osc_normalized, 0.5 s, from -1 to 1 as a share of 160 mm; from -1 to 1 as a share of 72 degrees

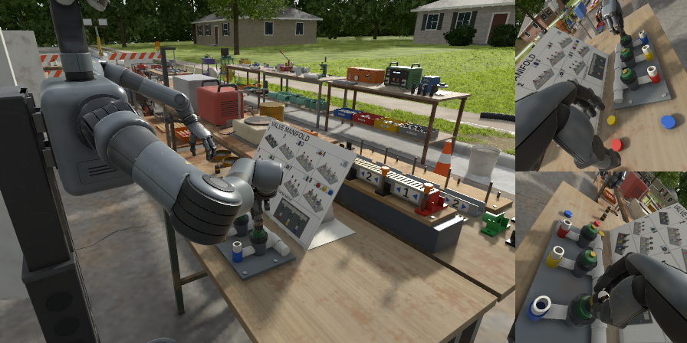R 442 -174 141, 0 0 -100, 42 91 0, 18, tips 16 33 123, 25 66 125, 6 70 124, -13 40 62. L 461 298 205, 0 0 -100, -45 89 0, 69, tips 17 -4 124, 27 -89 125, 6 -90 125, -13 -40 66. Base. Camera -14 -903 665, 49 78 -39, 85 -53 0

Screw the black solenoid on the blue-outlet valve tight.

[0.002, 0.025, -0.008, 0.003, 0.002, -0.744, 0.94, 0.000, 0.000, 0.000, 0.000, 0.000, 0.000, 0.000, 0.000, 0.000, -0.001, 0.007, -0.020, 0.000, 0.000, 0.000, 0.000, 0.000, 0.000, -0.43, 0.000, 0.000, 0.000, 0.000, 0.000, 0.000, 0.000, 0.000, 0.000, 0.000, 0.000, 0.000, 0.000, 0.000, 0.000]
